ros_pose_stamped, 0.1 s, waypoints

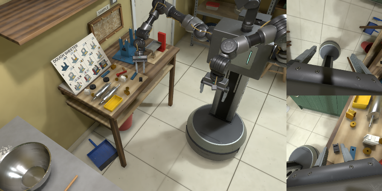R 348 -597 84, 53 36 -77, 56 -83 0, 41. L 527 7 328, 0 0 -100, 0 -100 0, 110. Base. Camera 1380 198 1213, -54 -41 -73, -56 83 -5
right_pose: {position: {x: 0.3480, y: -0.5970, z: 0.0839}, orientation: {x: -0.899, y: -0.276, z: -0.325, w: 0.101}}
right_gripper: {position: 0.0407}
left_pose: {position: {x: 0.5272, y: 0.0070, z: 0.3282}, orientation: {x: -1.000, y: 0.000, z: 0.000, w: 0.000}}
left_gripper: {position: 0.1100}
base: {forward: 0.0000, left: 0.0000, turn_left: 0.000}

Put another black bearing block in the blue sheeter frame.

right_pose: {position: {x: 0.3486, y: -0.5978, z: 0.0387}, orientation: {x: -0.900, y: -0.268, z: -0.328, w: 0.099}}
left_pose: {position: {x: 0.5274, y: 0.0070, z: 0.3281}, orientation: {x: -1.000, y: 0.000, z: 0.000, w: 0.000}}
base: {forward: 0.0002, left: 0.0000, turn_left: 0.000}
